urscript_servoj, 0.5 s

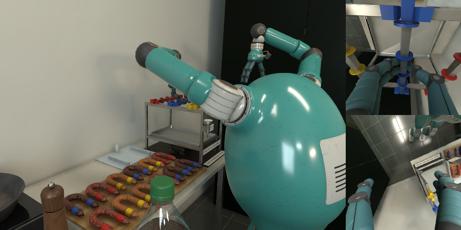R joints 123 91 -66 115 127 -111 -30, 329 -278 403, 0 0 -100, 0 100 0, 126, tips 0 -75 146, 12 74 147, -12 74 147. L joints 123 50 -92 84 -60 68 77, 537 23 286, 10 -32 -94, 93 37 -2, 8, tips 0 14 145, 12 -12 146, -12 -12 147. Torso joints 461. Base. Camera -476 757 504, 81 -54 -23, -55 -83 1
servoj([2.1443, 1.5947, -1.1543, 2.0108, 2.2191, -1.9330, -0.5266]) # right
rq_move(0) # right
set_thumb([0.000, -0.075, 0.146]) # right
set_index([0.012, 0.074, 0.147]) # right
set_middle([-0.012, 0.074, 0.147]) # right
servoj([2.1457, 0.8749, -1.6013, 1.4624, -1.0401, 1.1872, 1.3479]) # left
rq_move(239) # left
set_thumb([0.000, 0.014, 0.145]) # left
set_index([0.012, -0.012, 0.146]) # left
set_middle([-0.012, -0.012, 0.147]) # left
set_torso([0.461])
set_base([0.000, 0.000, 0.0000])

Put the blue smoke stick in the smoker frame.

servoj([2.1453, 0.8767, -1.6015, 1.4657, -1.0407, 1.1862, 1.3487]) # left
rq_move(209) # left
set_thumb([0.000, 0.022, 0.146]) # left
set_index([0.012, -0.021, 0.147]) # left
set_middle([-0.012, -0.021, 0.147]) # left
